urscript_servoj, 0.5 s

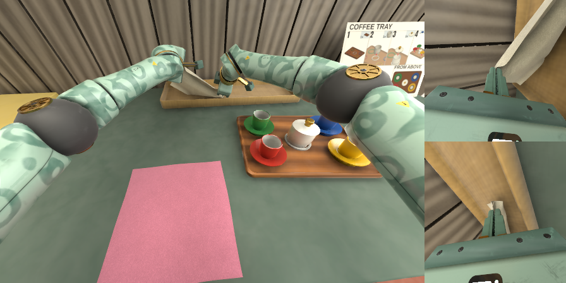R joints 121 9 -107 45 -115 57 -45, 864 -108 50, 68 6 -73, -72 27 -64, 2. L joints 113 1 -84 37 45 -43 -36, 919 57 136, 94 -9 -33, -30 25 -92, 2. Torso joints 95. Base. Head -6 46. Camera 273 -8 342, 69 -7 -72, -10 -100 0
servoj([2.1109, 0.1522, -1.8721, 0.7926, -2.0033, 0.9879, -0.7809]) # right
rq_move(250) # right
servoj([1.9707, 0.0196, -1.4680, 0.6411, 0.7859, -0.7571, -0.6280]) # left
rq_move(250) # left
set_torso([0.095])
set_base([0.000, 0.000, 0.0000])
set_head([-0.0992, 0.8010])

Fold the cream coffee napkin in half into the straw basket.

servoj([2.1074, 0.1468, -1.8697, 0.7760, -1.9820, 1.0036, -0.8282]) # right
rq_move(247) # right
servoj([1.9669, 0.0281, -1.4531, 0.6608, 0.8289, -0.8109, -0.6269]) # left
rq_move(247) # left
set_base([0.000, 0.000, 0.0001])
set_head([-0.0980, 0.8012])
